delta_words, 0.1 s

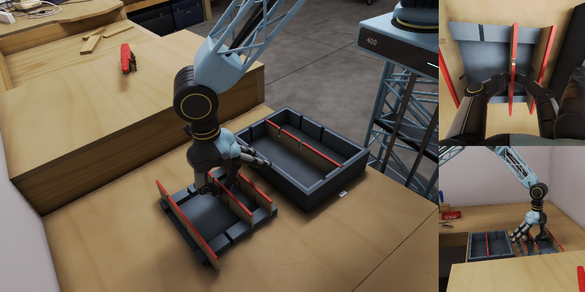R -57 550 492, 7 100 5, 82 -9 57, 2, tips 0 -13 176, 30 122 159, 0 12 179, -30 122 159. Camera 614, -8 65 76, 99 12 0

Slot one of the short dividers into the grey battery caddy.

R right 0 close 2t500525486i500495504m500461475r500495504
